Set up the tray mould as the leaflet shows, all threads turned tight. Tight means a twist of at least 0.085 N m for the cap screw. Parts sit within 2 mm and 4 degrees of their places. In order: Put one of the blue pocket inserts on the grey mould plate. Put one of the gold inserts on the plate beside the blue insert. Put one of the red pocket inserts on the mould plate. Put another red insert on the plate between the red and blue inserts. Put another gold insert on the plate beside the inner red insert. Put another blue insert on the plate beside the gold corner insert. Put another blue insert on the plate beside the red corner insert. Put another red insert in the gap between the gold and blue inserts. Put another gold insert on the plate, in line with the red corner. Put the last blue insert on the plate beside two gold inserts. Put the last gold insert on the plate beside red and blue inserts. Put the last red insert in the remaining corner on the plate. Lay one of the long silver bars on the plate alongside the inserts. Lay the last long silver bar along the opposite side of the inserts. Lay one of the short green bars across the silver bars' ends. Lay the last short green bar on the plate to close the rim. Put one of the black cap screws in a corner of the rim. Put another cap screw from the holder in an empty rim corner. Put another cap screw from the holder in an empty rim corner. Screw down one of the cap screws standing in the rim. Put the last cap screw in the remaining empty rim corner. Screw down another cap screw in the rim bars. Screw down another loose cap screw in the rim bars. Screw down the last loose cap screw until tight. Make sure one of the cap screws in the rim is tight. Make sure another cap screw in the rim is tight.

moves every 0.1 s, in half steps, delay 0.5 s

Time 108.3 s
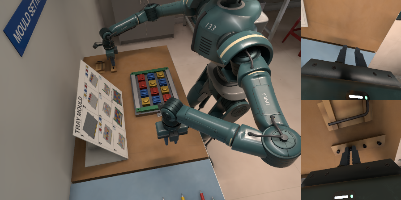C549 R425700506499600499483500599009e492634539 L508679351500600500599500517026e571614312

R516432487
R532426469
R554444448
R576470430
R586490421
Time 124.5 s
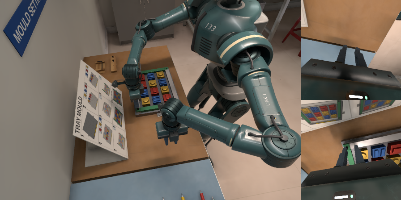C549 R468688416499600499484501599023e482631493 L508679351500600500599500517026e571614312

R457504599
R456504600
R455504602
R456504600
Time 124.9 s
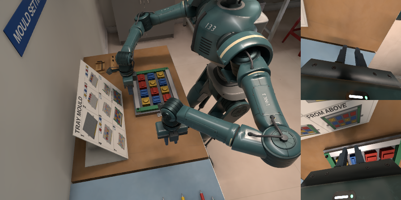C549 R458688438499600499484501599023e482630513 L508679351500600500599500517026e571614312

R457504599
R457504602
R456504603
R456504600
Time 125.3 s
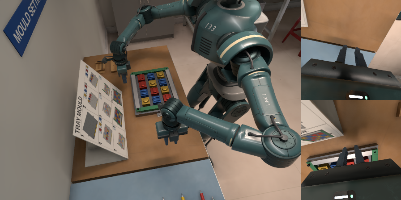C549 R448689460499600499483501599023e485628529 L508679351500600500599500517026e571614312

R456504600502500501500
R458504594
R461504587
R468506572
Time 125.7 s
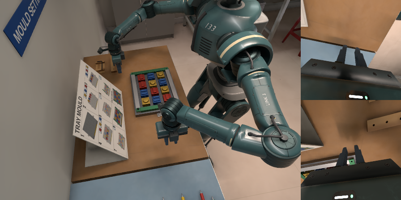C549 R439690483499600499483501599023e490627540 L508679351500600500599500517026e571614312

R478508554
R485510534
R491510518
R495508506
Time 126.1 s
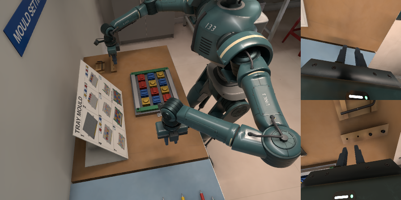C549 R429691504499600499483501599023e493626545 L508679351500600500599500517026e571614312

R499506502
hold
hold
hold
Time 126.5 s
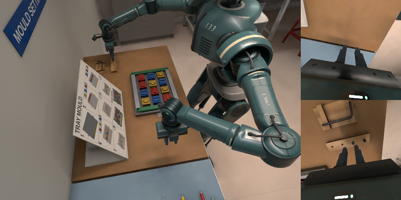C549 R424693515499600499483500599023e493626545 L508679351500600500599500517026e571614312

hold
hold
R499516502
R497530500
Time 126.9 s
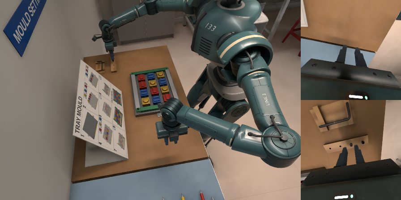C549 R424694515499600500483500599023e493627544 L508679351500600500599500517026e571614312

R497532500
R499524502
R500512500
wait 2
R500500500500500500478
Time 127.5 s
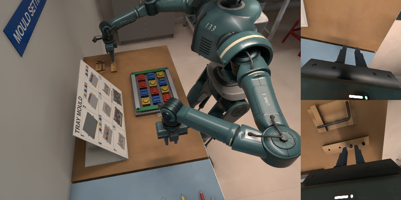C549 R424698515499600500483500599023e493629543 L508679351500600500599500517026e571615312

hold
hold
hold
hold
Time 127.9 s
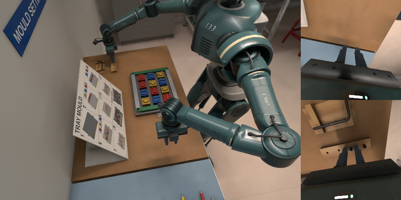C549 R423700516499600500483500599023e493629543 L508679351500600500599500517026e571614312

hold
R500488500
R500468500
R512450489
